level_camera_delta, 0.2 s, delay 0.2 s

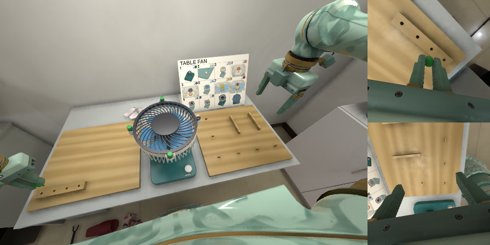R 302 293 322, 0 100 0, 33 0 -94, 92. L -508 462 90, 8 99 -10, -77 -1 -64, 14. Base. Camera 1365, 0 79 61, 100 0 0

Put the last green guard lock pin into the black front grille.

R500500500 L593431534500503499496 B500500500
